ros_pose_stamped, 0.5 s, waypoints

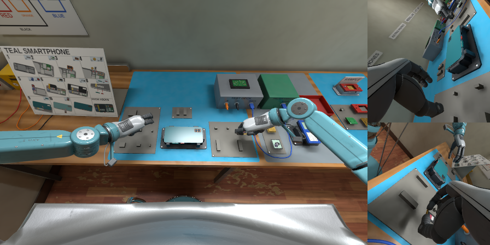R 424 -260 36, 12 3 -99, 3 100 4, 6, tips 18 32 107, 19 60 108, 6 44 65. L 439 165 79, 50 -9 -86, -46 81 -36, 51, tips 15 -14 125, 21 -80 125, 4 -80 126. Base. Head 0 58. Camera 138 0 587, 53 0 -85, 0 -100 0
right_pose: {position: {x: 0.4240, y: -0.2604, z: 0.0355}, orientation: {x: 0.019, y: 0.998, z: 0.018, w: 0.061}}
right_gripper: {position: 0.0055}
right_thumb: {thumb_x: 0.0179, thumb_y: 0.0317, thumb_z: 0.1068}
right_index: {index_x: 0.0187, index_y: 0.0601, index_z: 0.1085}
right_middle: {middle_x: 0.0063, middle_y: 0.0444, middle_z: 0.0648}
left_pose: {position: {x: 0.4391, y: 0.1655, z: 0.0788}, orientation: {x: -0.279, y: 0.923, z: -0.122, w: 0.237}}
left_gripper: {position: 0.0508}
left_thumb: {thumb_x: 0.0150, thumb_y: -0.0140, thumb_z: 0.1248}
left_index: {index_x: 0.0212, index_y: -0.0797, index_z: 0.1255}
left_middle: {middle_x: 0.0043, middle_y: -0.0800, middle_z: 0.1259}
base: {forward: 0.0000, left: 0.0000, turn_left: 0.000}
head: {pan: 0.001, tilt: 1.013}

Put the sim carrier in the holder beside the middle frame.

right_pose: {position: {x: 0.3481, y: -0.0851, z: 0.0520}, orientation: {x: 0.052, y: 0.997, z: 0.023, w: 0.060}}
right_gripper: {position: 0.0000}
right_thumb: {thumb_x: 0.0179, thumb_y: 0.0336, thumb_z: 0.1051}
right_index: {index_x: 0.0194, index_y: 0.0551, index_z: 0.1058}
right_middle: {middle_x: 0.0063, middle_y: 0.0444, middle_z: 0.0647}
left_pose: {position: {x: 0.4390, y: 0.1654, z: 0.0788}, orientation: {x: -0.279, y: 0.923, z: -0.122, w: 0.236}}
left_gripper: {position: 0.0503}
left_thumb: {thumb_x: 0.0148, thumb_y: -0.0139, thumb_z: 0.1249}
left_index: {index_x: 0.0212, index_y: -0.0795, index_z: 0.1255}
left_middle: {middle_x: 0.0042, middle_y: -0.0805, middle_z: 0.1260}
base: {forward: 0.0001, left: 0.0001, turn_left: 0.000}
head: {pan: 0.002, tilt: 1.010}
